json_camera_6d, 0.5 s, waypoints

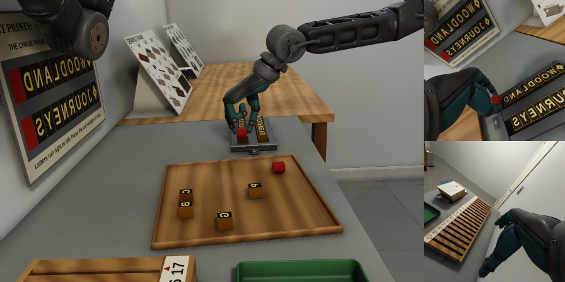R -265 -118 359, 8 93 35, -5 35 -93, 96, tips 15 -12 123, 21 106 124, 4 106 125, -13 107 122. L 72 -30 863, 8 93 35, 100 -6 -7, 9, tips 16 -30 124, 18 -63 126, 7 -45 63, -10 -44 55. Camera 1213, -8 -93 -35
{"right": {"position": [-0.265, -0.118, 0.359], "rotation": [0.996, -0.052, -0.077, -0.053, 0.355, -0.933], "gripper": 0.096, "thumb": [0.015, -0.012, 0.123], "index": [0.021, 0.106, 0.124], "middle": [0.004, 0.106, 0.125], "ring": [-0.013, 0.107, 0.122]}, "left": {"position": [0.072, -0.030, 0.863], "rotation": [0.043, -0.355, 0.934, 0.996, -0.058, -0.068], "gripper": 0.009, "thumb": [0.016, -0.030, 0.124], "index": [0.018, -0.063, 0.126], "middle": [0.007, -0.045, 0.063], "ring": [-0.010, -0.044, 0.055]}}

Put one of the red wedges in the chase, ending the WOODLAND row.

{"right": {"position": [-0.265, -0.118, 0.359], "rotation": [0.996, -0.052, -0.077, -0.053, 0.355, -0.933], "gripper": 0.096, "thumb": [0.015, -0.012, 0.123], "index": [0.021, 0.106, 0.124], "middle": [0.004, 0.106, 0.125], "ring": [-0.013, 0.107, 0.122]}, "left": {"position": [0.074, -0.019, 0.868], "rotation": [0.043, -0.356, 0.934, 0.996, -0.058, -0.068], "gripper": 0.000, "thumb": [0.021, -0.052, 0.116], "index": [0.019, -0.040, 0.117], "middle": [0.007, -0.045, 0.063], "ring": [-0.010, -0.043, 0.056]}}
